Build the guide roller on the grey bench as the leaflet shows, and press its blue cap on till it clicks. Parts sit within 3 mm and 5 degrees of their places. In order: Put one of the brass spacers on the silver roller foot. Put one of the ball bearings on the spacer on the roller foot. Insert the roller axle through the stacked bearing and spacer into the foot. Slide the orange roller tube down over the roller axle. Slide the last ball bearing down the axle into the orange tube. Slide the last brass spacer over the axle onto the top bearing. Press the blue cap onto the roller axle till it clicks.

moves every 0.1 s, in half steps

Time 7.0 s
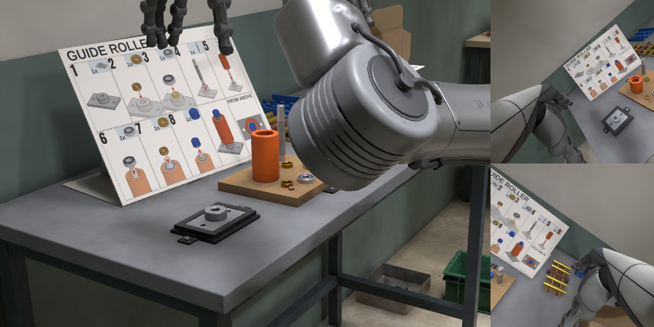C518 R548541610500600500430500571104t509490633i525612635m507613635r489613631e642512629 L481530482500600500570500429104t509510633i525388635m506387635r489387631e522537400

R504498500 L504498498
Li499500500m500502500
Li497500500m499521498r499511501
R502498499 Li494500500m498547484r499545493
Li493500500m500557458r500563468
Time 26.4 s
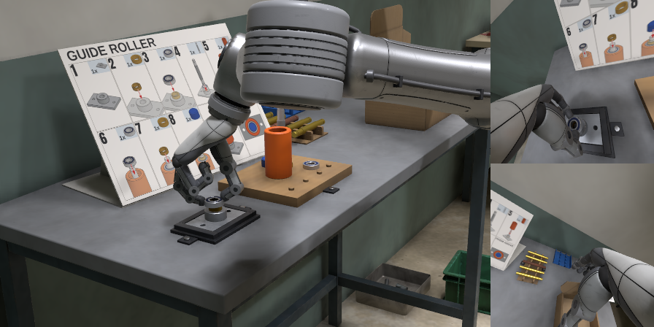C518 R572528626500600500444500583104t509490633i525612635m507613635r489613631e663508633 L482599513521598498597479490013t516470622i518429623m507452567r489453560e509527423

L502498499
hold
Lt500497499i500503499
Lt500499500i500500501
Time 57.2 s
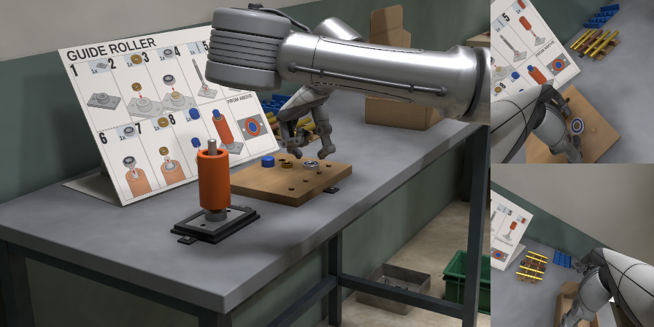C518 R572528626500600500444500583104t509490633i525612635m507613635r489613631e663508633 L527601568513598487570482431026t515478623i517420623m506453580r489457572e498534477

L502520499
L502510499
hold
L503502497499498498500
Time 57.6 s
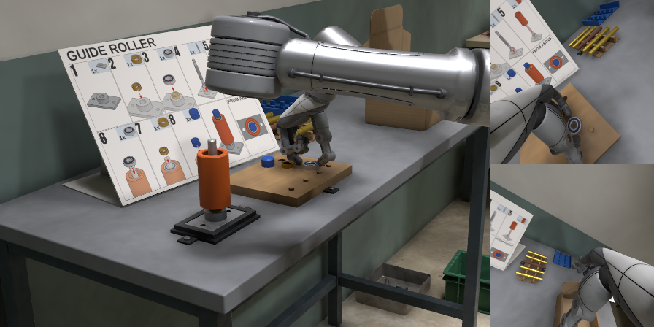C518 R572528626500600500444500583104t509490633i525612635m507613635r489613631e663508633 L527603568512598488570482431025t515478623i517421623m506453580r489457572e498536477

hold
hold
Lt501497499i500501501
Lt501494500i500504501
hold
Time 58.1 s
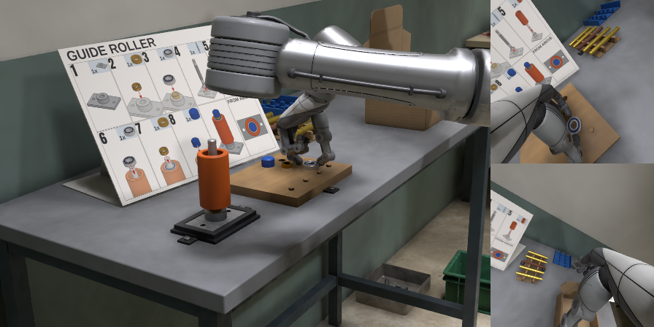C518 R572528626500600500444500583104t509490633i525612635m507613635r489613631e663508633 L527603568513598488570482431022t515476622i517422623m506453580r489457572e498536477

Lt501496500i501504501
Lt501495500i501504501
Lt501495500i501504501
Lt501495500i500504500
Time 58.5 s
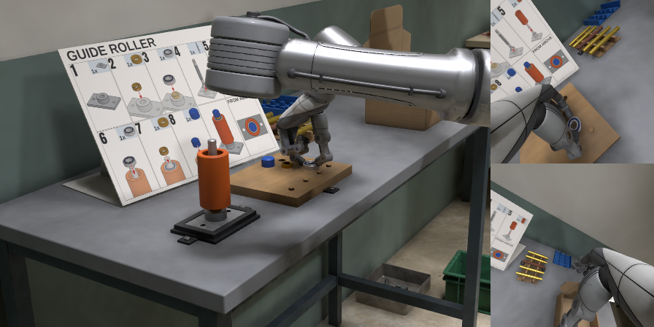C518 R572528626500600500444500583104t509490633i525612635m507613635r489613631e663508633 L527603568513598488570482431013t516470622i518427624m506453580r489457572e498536477

Lt500499500i499500500
Lt500497499i500503499m500500499r500500499
Lt501494498i501506498m500500496r500500497
L501500497t500494498r500500497
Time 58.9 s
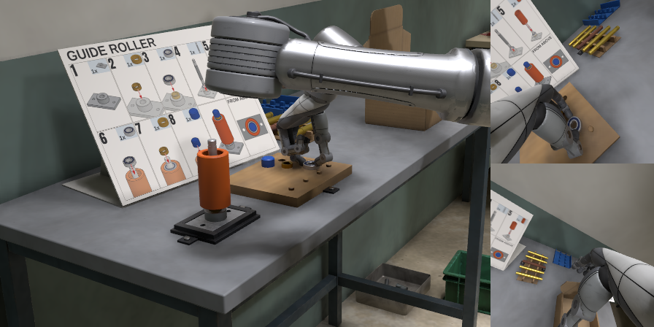C518 R572528626500600500444500583104t509490633i525612635m507613635r489613631e663508633 L527603568513598487570482431013t516469622i518428623m506453579r489457570e498536477

L501492497m500500497r500500497
L501484497m500500497r500500497
L494474491t500494498m500500497r500500497
L488466481t500494498m500500497r500500497
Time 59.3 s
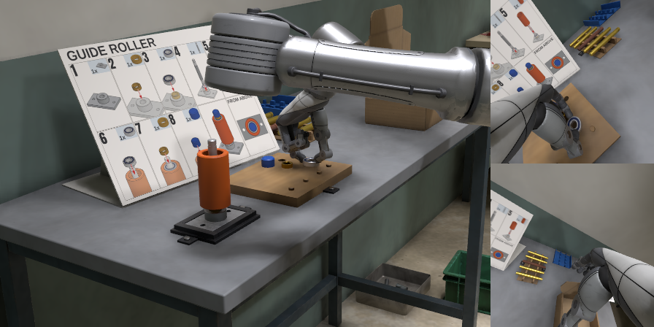C518 R572528626500600500444500583104t509490633i525612635m507613635r489613631e663508633 L527601567513598487570481431012t516469622i518428623m506453574r489457566e498534476

L471456462t500494498m500500497r500499497
L458446444e504462425
L445440429t500494498m501500497r500499497
L443438424497500499500
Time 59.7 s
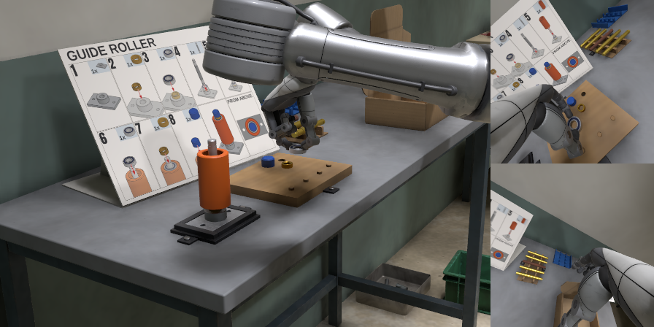C518 R572528626500600500444500583104t509490633i525612635m507613635r489613631e663508633 L518591557513598488570482431012t516469622i518428623m507453571r489456563e499527461

L443438424t500494498m500499498r500499498
L442436427
L441436425
L441436425t500494498m500499499r500499499
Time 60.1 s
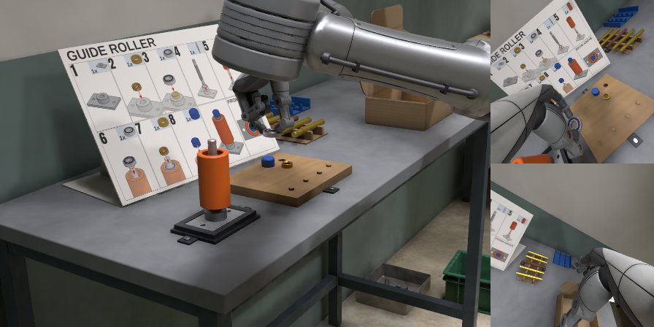C518 R572528626500600500444500583104t509490633i525612635m507613635r489613631e663508633 L506578542514598487570481431013t516469622i518428623m507452569r489455561e504521441

L444436426497500499500
L444436426
L442436427
L442438427e531484449
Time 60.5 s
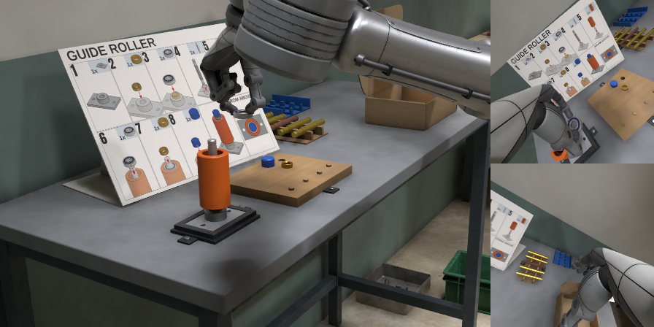C518 R572528626500600500444500583104t509490633i525612635m507613635r489613631e663508633 L494565526515598486570480431013t516469622i518428623m507451568r489454560e510519426

L445442429
L455452436498500501500
L471482460
L487510484
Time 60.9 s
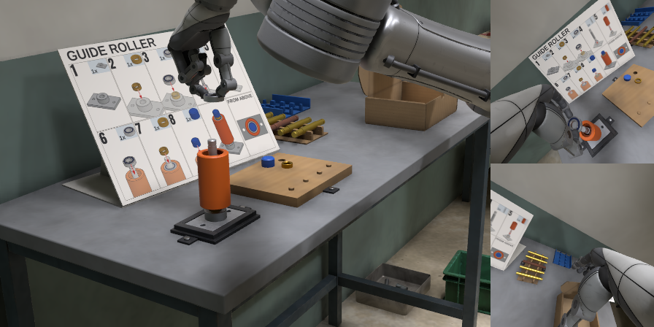C518 R572528626500600500444500583104t509490633i525612635m507613635r489613631e663508633 L484557513515598486570480431013t516469622i518428623m507451568r489454560e516517417

L498518496
L502508499
hold
L504498498500500500500
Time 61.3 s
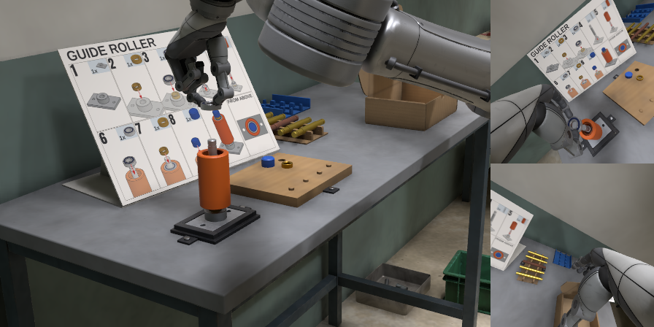C518 R572528626500600500444500583104t509490633i525612635m507613635r489613631e663508633 L483559513515598485570479431013t516469622i518428623m507451568r489454560e516518417

hold
Lt500493498
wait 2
L504498500
L505498502t500494498
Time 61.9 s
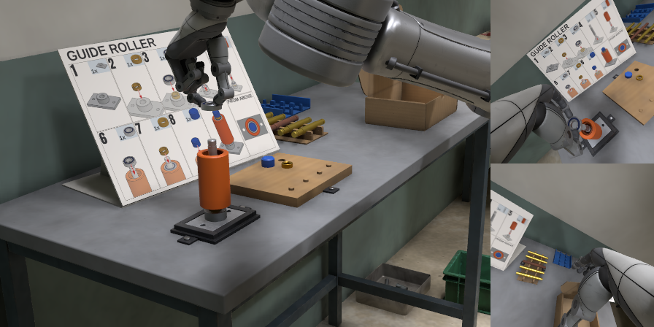C518 R572528626500600500444500583104t509490633i525612635m507613635r489613631e663508633 L483559513515598485570479431013t516469622i518428623m507451568r489454560e516518417

Lt500493498
Lt500493498
Lt500493498
Lt500493498
L502506499t500494498
L500524500t500494498
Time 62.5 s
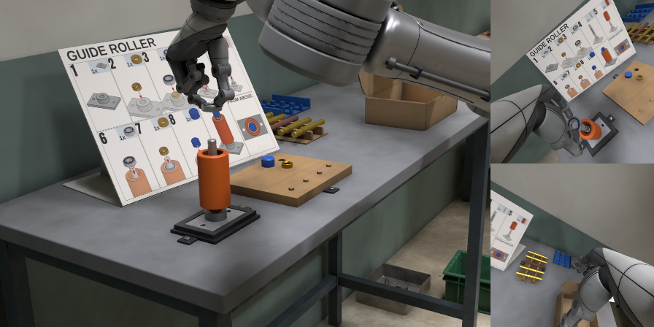C518 R572528626500600500444500583104t509490633i525612635m507613635r489613631e663508633 L483561513515598485570479431013t516469622i518428623m507451568r489454560e516518417

L500540500t500493498
L501546502t500493498
L502540499t500493498
L502528499t500493498
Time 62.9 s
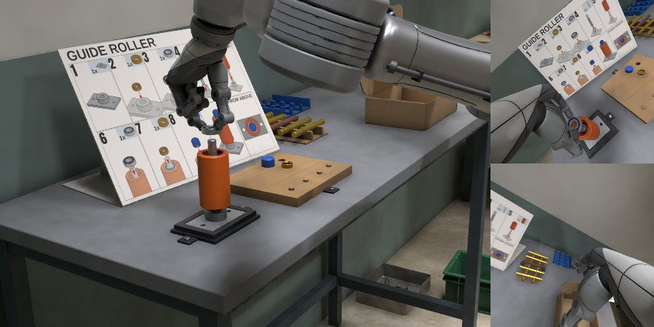C518 R572528626500600500444500583104t509490633i525612635m507613635r489613631e663508633 L483570513515598485570479431013t516469622i518428623m507451568r489454560e515520416

L502518499t500493498
L503514501t500493498
L504510500t500494498
Lt500493498
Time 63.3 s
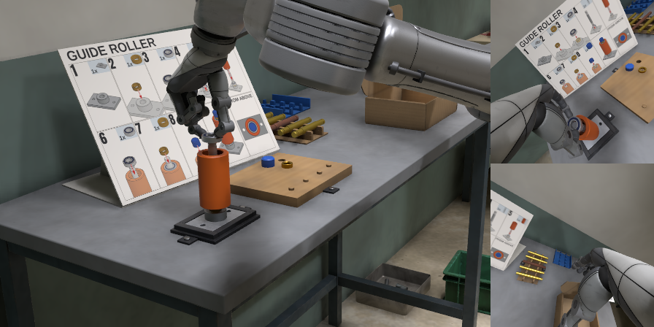C518 R572528626500600500444500583104t509490633i525612635m507613635r489613631e663508633 L483572513515598485570479431013t516469622i518429623m507451568r489454560e515520416

Lt500493498
Lt500493498
Lt500493498
Lt500497499i500502500
L502500499t500500501i500501500
L502498499t500501500i500499500
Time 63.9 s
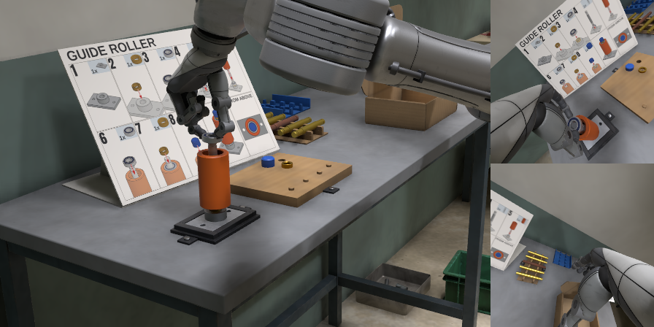C518 R572528626500600500444500583104t509490633i525612635m507613635r489613631e663508633 L483572513515598485570479431014t516470623i518429623m507451568r489454560e515520416

hold
L504494500t500501500i500498500
L504488500503500503500t500502500i500498500
L504482498507500506500t499505500i499495500m500500501r500500501
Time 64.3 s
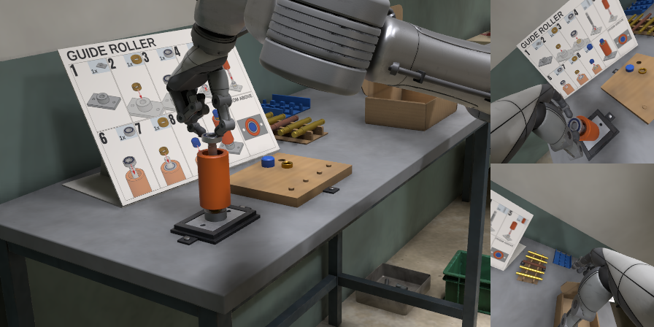C518 R571528626500600500444500583104t509490633i525612635m507613635r489613631e663508633 L483571513514598487570481431017t516472622i518426623m507451568r489454560e515520416

L506482498508500510500t499508500i499493501m500501505r500502505
L506482498509500511500m500502508r500503507
L504482498511500511500m500502508r500502507
L504482498511500511500m500500506r500501506
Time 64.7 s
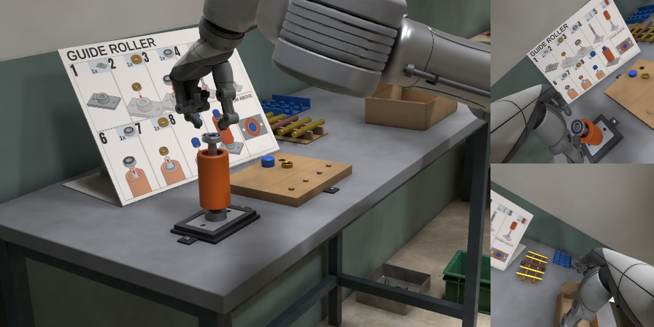C518 R572528626500600500444500583104t509490633i525612635m507613635r489613631e663508633 L483568513506600494571491430026t515479622i517420624m507454577r489457568e518520412

L506482498511500511500r500500504
L506482498511500511500m500499502
L506484498510500509500
L504488498507500506500m500500501
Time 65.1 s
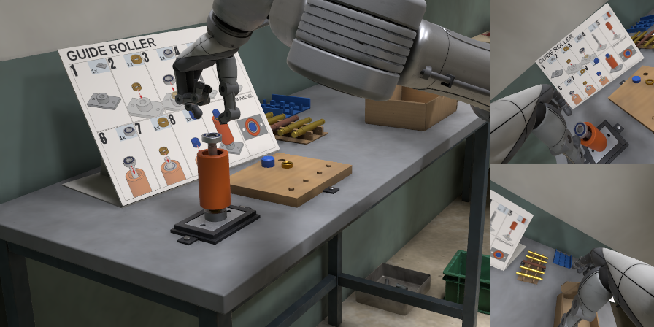C518 R572528626500600500444500583104t509490633i525612635m507613635r489613631e663508633 L483565513499600501571501430027t515479622i517420624m507453580r489457571e521520408

L504494498503500503500
hold
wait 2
Li500498501m500500501
Lt499506506i500491507m499499512
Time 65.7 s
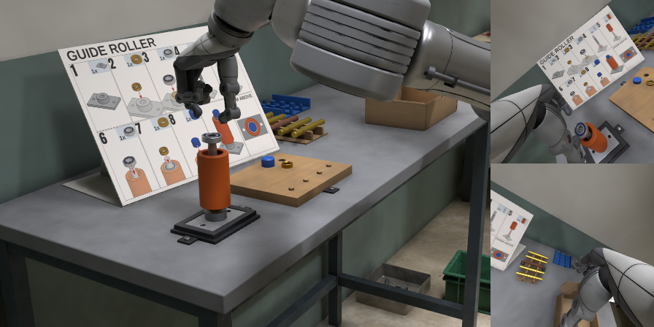C518 R572528626500600500444500583104t509490633i525612635m507613635r489613631e663508633 L483565513499600502571502430028t515479623i517418625m507453581r489457571e522520407

Lt496516512i503480512m498488535
Lt495526510i506475509m499457550
Lt496522503i506483503m501443538
Lt498513499i506493500m502456517
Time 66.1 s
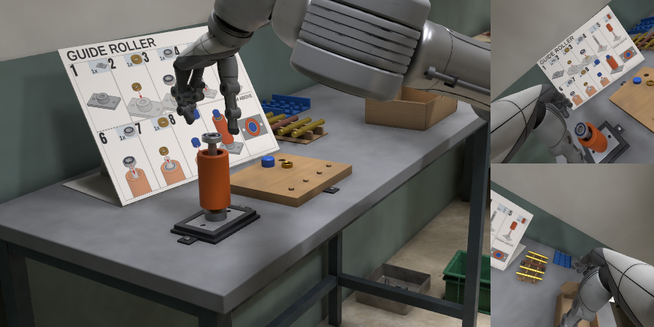C518 R572528626500600500444500583104t509490633i525612635m507613635r489613631e663508633 L483565513499600502571502430092t509506634i523391636m506404635r489457571e522520407

Lt499506498i503496499m502474502
hold
hold
Lt500501500m500498500
hold
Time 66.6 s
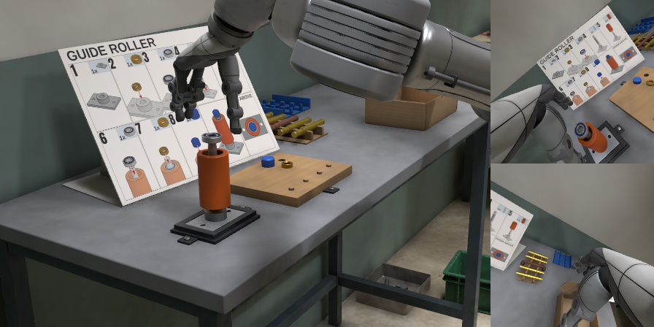C518 R572528626500600500444500583104t509490633i525612635m507613635r489613631e663508633 L483565513499600502571502430104t509510633i525388635m507388635r489457571e522520407

Lt501493501i500505501m500504500
L503498501t502489501i500509501m500508500
L503500501t502488500i500511500m500510500
Lt502490500i501510500m500510500
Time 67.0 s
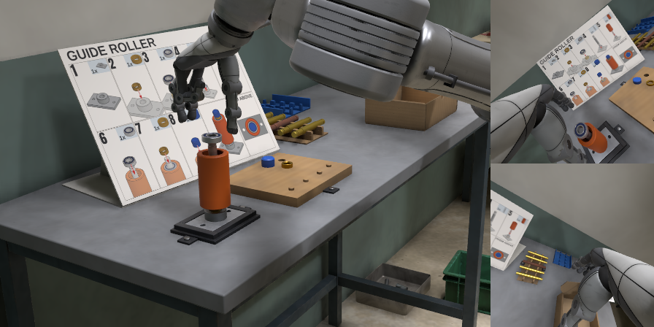C518 R572528626500600500444500583104t509490633i525612635m507613635r489613631e663508633 L483565513499600502571502430087t510499634i525398636m507395635r489457571e522520407

Lt502490500i501510500m500510500
L504498500501500502500t502490500i500510500m500511500
Lt502489500i500510500m500511500
L504500498t502489500i500510500m500511500
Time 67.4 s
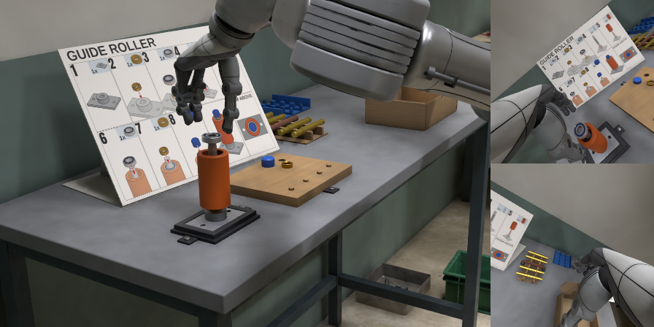C518 R572528626500600500444500583104t509490633i525612635m507613635r489613631e663508633 L483565513498600502571503430061t513487634i526411636m507409635r489457571e522520407

Lt502490500i500511500m500510500
Lt501491501i500511500m500510500
L504498500t501492501i500511500m500510500
Lt501491500i500511500m500511500
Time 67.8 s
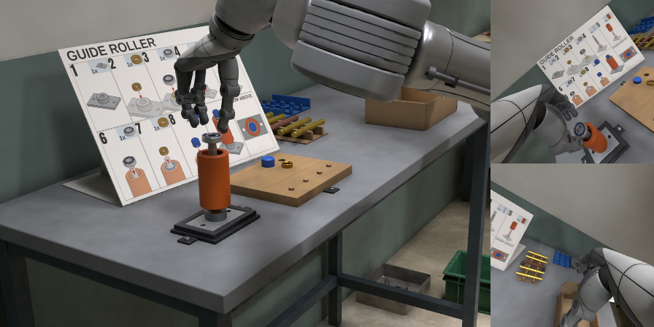C518 R572528626500600500444500583104t509490633i525612635m507613635r489613631e663508633 L483565513498600502571503430038t514476634i526423636m507421635r489457571e522520407

Lt502490500i500506500m500511500
Lt501495500i500506500m500505500
L503500501t501497500m500505500
Lt500497499i499503499m500503499
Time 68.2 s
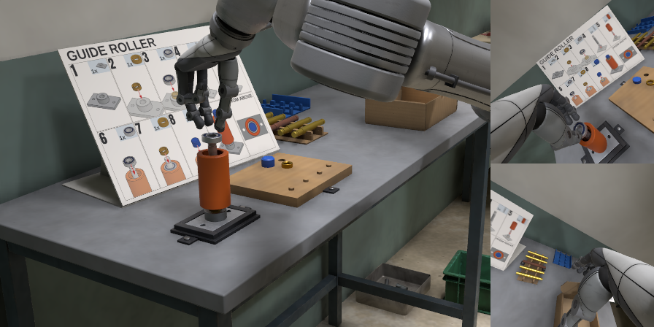C518 R572528626500600500444500583104t509490633i525612635m507613635r489613631e663508633 L483566513498600502571503430018t516466635i526433636m507432636r489457571e522520407

Lt501486496i499507498m499508498r500500498
L504498498t500499500i500501500m500501500r500500501
Lt500494498i500504499m500503499r500500499
Lt499506502i500497501m500497501r500500501
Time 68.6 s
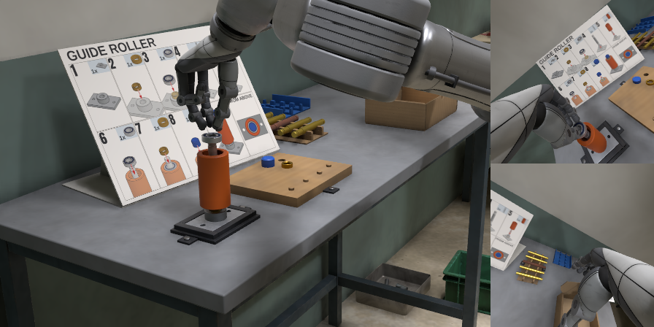C518 R572528626500600500444500583104t509490633i525612635m507613635r489613631e663508633 L483566513498600502571503430007t517460633i525437635m507437635r489457571e522520407

L503498501
L503500501r500500501
hold
hold
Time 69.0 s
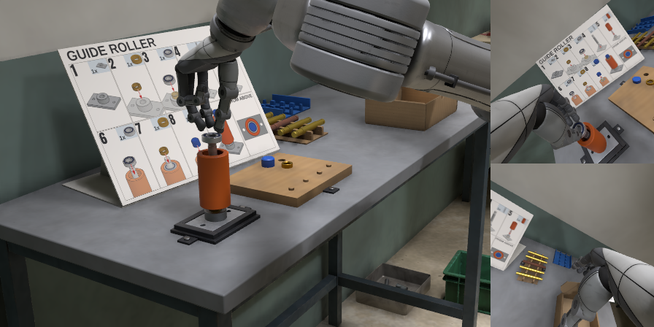C518 R572528626500600500444500583104t509490633i525612635m507613635r489613631e663508633 L483566514498600502571503430013t516464634i525435636m507435635r489457571e522520407

L504498498
hold
hold
hold
L504502500
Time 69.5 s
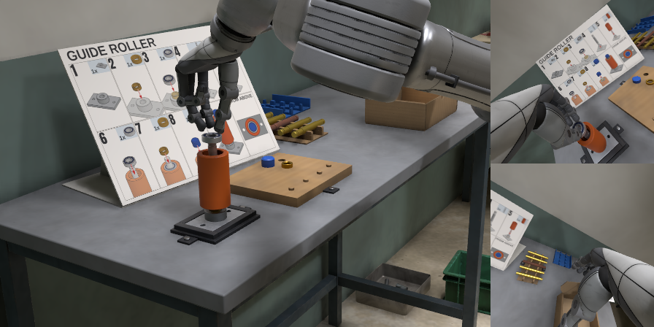C518 R572528626500600500444500583104t509490633i525612635m507613635r489613631e663508633 L483566513498600502571503430013t516464634i525435636m507435635r489457571e522520407

L504508500
L503514501
L502516499
L504516498
